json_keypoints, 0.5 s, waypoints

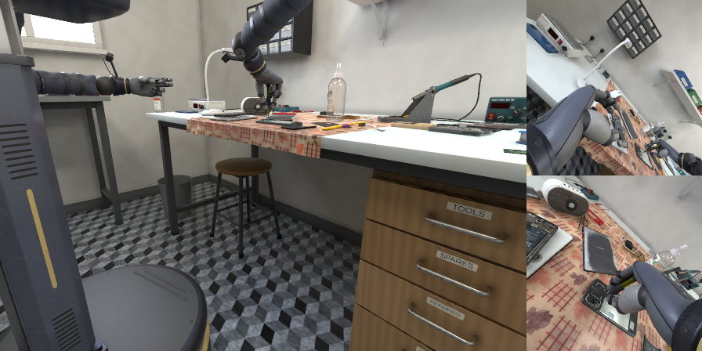R 546 -190 817, 16 -1 -99, 98 -14 16, 3, tips 15 39 124, 24 58 125, 6 57 124, -10 42 56, -22 42 51. L 470 230 905, 29 -96 0, -96 -29 0, 35, tips 15 -22 124, 24 -72 125, 6 -72 125, -10 -40 66, -22 -39 59. Base. Camera -283 -670 856, 82 49 -29, 52 -86 0
{"right": {"points": [526.7, -189.8, 935.9, 534.6, -188.8, 815.6, 557.5, -192.0, 819.3], "thumb": [15.1, 38.7, 123.5], "index": [23.6, 57.6, 125.3], "middle": [6.3, 56.7, 124.2], "ring": [-10.3, 42.0, 56.2], "little": [-21.8, 41.7, 51.3]}, "left": {"points": [435.1, 344.4, 904.5, 443.9, 221.6, 904.5, 496.4, 237.6, 904.7], "thumb": [15.4, -22.1, 124.1], "index": [23.6, -72.0, 125.2], "middle": [6.0, -71.9, 125.3], "ring": [-9.7, -39.9, 65.7], "little": [-21.6, -38.5, 59.3]}, "base": [0.0, 0.0, 0.000]}

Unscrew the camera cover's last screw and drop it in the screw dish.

{"right": {"points": [527.3, -196.7, 928.8, 536.1, -194.4, 808.7, 555.8, -192.3, 811.8], "thumb": [17.0, 54.0, 117.7], "index": [21.6, 46.5, 121.2], "middle": [6.3, 52.6, 123.1], "ring": [-10.5, 42.2, 55.9], "little": [-21.2, 40.8, 51.9]}, "left": {"points": [436.3, 344.0, 904.1, 445.2, 221.3, 904.0, 497.4, 237.2, 904.1], "thumb": [15.6, -23.0, 124.4], "index": [23.6, -71.5, 125.2], "middle": [6.0, -72.0, 125.3], "ring": [-9.8, -39.9, 65.7], "little": [-21.4, -39.0, 58.7]}}
